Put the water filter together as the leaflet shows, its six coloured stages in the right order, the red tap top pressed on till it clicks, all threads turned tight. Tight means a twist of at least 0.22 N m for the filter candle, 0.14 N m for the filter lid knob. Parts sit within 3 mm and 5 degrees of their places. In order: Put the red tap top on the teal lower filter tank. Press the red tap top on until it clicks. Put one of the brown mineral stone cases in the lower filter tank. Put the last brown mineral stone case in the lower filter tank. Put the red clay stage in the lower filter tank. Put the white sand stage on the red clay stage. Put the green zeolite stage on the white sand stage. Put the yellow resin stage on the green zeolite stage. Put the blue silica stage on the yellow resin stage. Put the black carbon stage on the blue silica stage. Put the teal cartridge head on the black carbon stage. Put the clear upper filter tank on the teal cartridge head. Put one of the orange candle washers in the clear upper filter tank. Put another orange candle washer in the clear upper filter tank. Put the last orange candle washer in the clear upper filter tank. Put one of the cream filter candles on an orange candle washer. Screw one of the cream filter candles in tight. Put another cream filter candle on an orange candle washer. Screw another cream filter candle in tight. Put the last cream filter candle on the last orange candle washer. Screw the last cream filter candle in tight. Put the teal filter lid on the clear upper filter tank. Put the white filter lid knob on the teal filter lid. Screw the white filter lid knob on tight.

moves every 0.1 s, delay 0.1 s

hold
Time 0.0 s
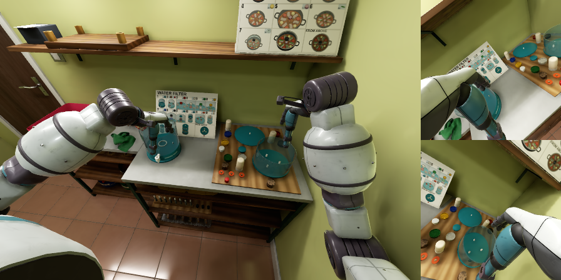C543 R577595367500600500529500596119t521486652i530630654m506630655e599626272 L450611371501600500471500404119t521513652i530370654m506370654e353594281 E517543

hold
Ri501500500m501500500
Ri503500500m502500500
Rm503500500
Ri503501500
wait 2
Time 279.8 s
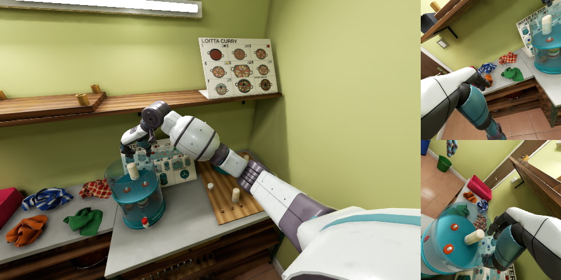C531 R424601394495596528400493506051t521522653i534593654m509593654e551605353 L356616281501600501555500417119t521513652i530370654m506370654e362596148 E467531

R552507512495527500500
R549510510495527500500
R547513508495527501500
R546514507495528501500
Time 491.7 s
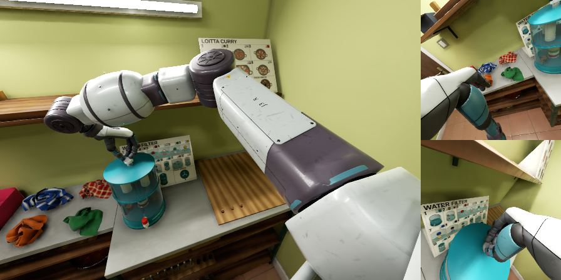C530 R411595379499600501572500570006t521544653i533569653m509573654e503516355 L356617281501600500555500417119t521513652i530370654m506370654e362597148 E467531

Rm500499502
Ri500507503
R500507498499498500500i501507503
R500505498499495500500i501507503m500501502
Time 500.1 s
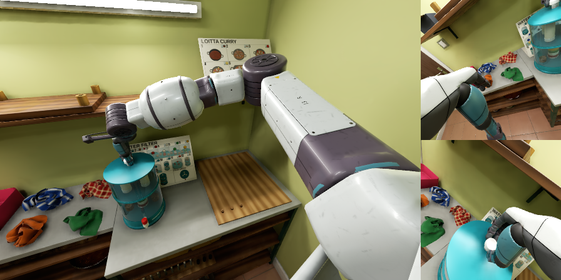C530 R412600379498600501445498584024t514535652i534578653m509580654e539518365 L356616281501600501555500417119t521513652i530370654m506370654e362596148 E467531

R499502501
R499502501
Rt509532490
hold
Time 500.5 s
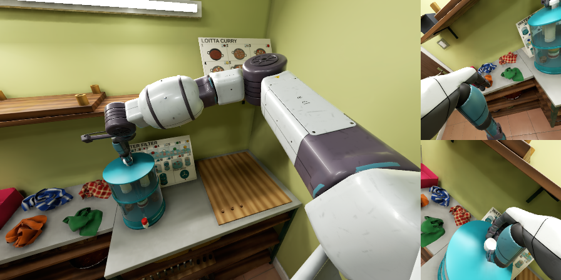C531 R411599378499600501446498584024t516534652i534578654m509580654e539518365 L356616281500600501555500417119t521513652i530370654m506370654e362596148 E467531

hold
hold
R499502500500500499500t504516496i498493498m500491497
Rt500499500i500499500m500499500
Ri500501500m500501500
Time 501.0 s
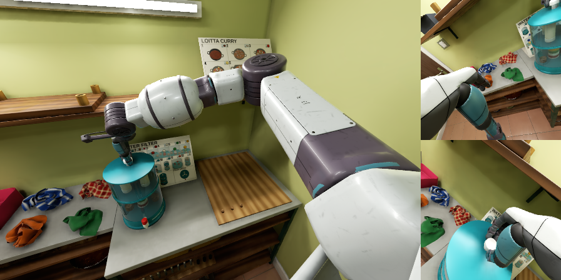C531 R411599378499600501446499584025t515534652i534579654m509580655e539517365 L356616281500600501555500417119t521513652i530370654m506370654e362596148 E467531

R500502500
Rt501500500i500501500m500501500
Ri500501500m500501500
R500499500t501496500i500505500m500505500
R501495499t504492500i499511500m500510499
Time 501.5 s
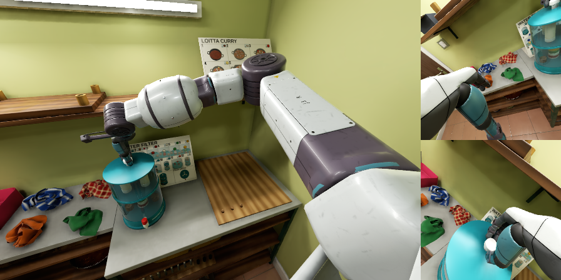C531 R411599378500600501446499584029t515532652i535581654m508582655e539517365 L356616281500600501555500417119t521513652i530370654m506370654e362596148 E467531

R504488497500499500500t505490500i499513500m500512499
R509485495500497500500t504494500i499508500m500507500e513490498
R521484490500492500500t502498501e527490499
R532486483499487500500t501500501e542494499
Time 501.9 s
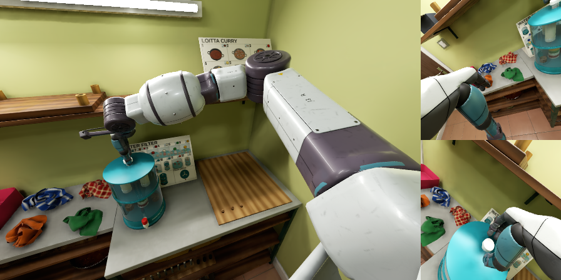C531 R414594377499600502443498582050t520523652i533593654m509594654e546514364 L356616281500600501555500417119t521513652i530370654m506370654e362596148 E467531

R541490479499481500500e554500499
R545490477500476500500t501500500e561501496
R547495475499474500500e562507494
R545495475499474500500e560508491
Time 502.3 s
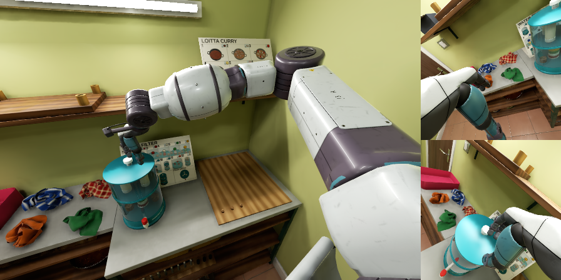C531 R432589367499600502421498561050t521523653i533593654m509594654e570514363 L356616281501600501555500417119t521513652i530370654m506370654e362596148 E467531

R542495477499477499500e553508489
R538497479499481499500e546508489
R529497484499487500500e534506490
R521499489498492499500
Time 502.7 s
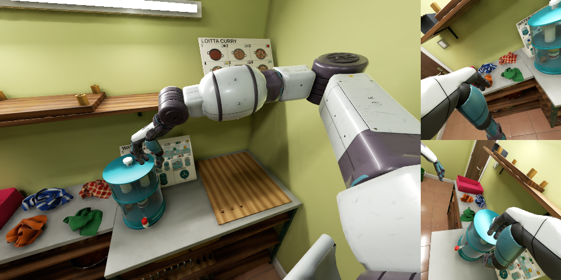C530 R450587358499600503406498533050t521523653i533593654m509593654e590518359 L356616281501600501555500417119t521513652i530370654m506370654e362596148 E467531

R510498495499496499500
hold
R499502500
R499501500499500500500
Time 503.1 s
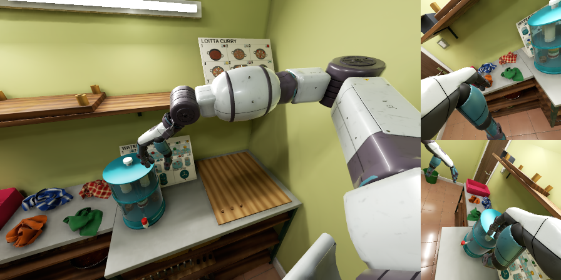C531 R454587356499600502404499529050t521523653i533593654m509593654e593518358 L356616281501600501555500417119t521513652i530370654m506370654e362596148 E467531

hold
R501500500
hold
hold
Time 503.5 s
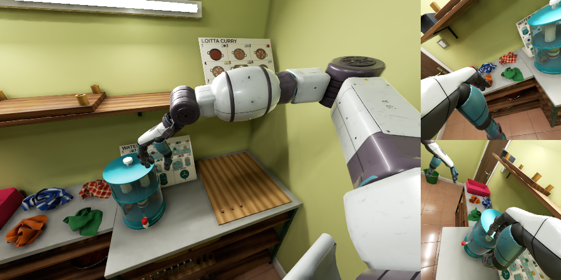C531 R454587356499600501404499529050t521523653i533593654m509593654e593518358 L356616281500600501555500417119t521513652i530370654m506370654e362596148 E467531

hold
hold
hold
hold
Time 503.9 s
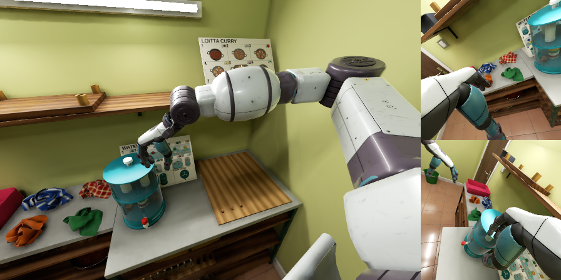C531 R454587356499600501404499529050t521523653i533593654m509593654e593518358 L356616281500600501555500417119t521513652i530370654m506370654e362596148 E467531

hold
hold
hold
hold
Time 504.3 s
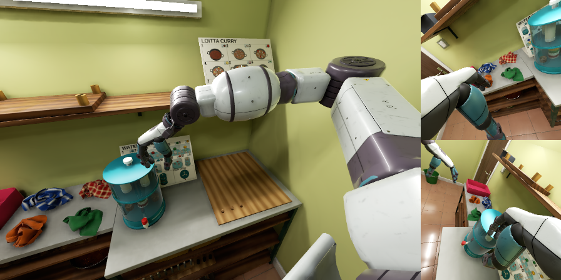C531 R454587356499600501404499529050t521523653i533593654m509593654e593518358 L356616281500600501555500417119t521513652i530370654m506370654e362596148 E467531

done
